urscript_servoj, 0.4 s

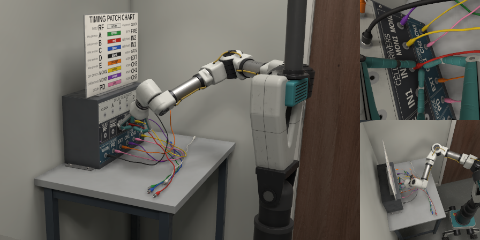R joints 95 37 -114 103 41 -81 -51, 742 -241 104, 60 -39 -70, -41 60 -69, 15, tips 0 -17 167, 12 8 167, -7 8 165. Torso joints 368. Base. Camera -413 1269 656, 50 -83 -26, -85 -52 2
servoj([1.6565, 0.6407, -1.9947, 1.8026, 0.7233, -1.4193, -0.8960])
rq_move(233)
set_thumb([0.000, -0.017, 0.167])
set_index([0.012, 0.008, 0.167])
set_middle([-0.007, 0.008, 0.165])
set_torso([0.368])
set_base([0.000, 0.000, 0.0000])

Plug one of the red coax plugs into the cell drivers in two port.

servoj([1.6714, 0.6407, -1.9464, 1.8520, 0.8115, -1.5134, -0.8173])
rq_move(216)
set_thumb([0.000, -0.018, 0.168])
set_index([0.016, 0.009, 0.168])
set_middle([-0.021, 0.009, 0.169])
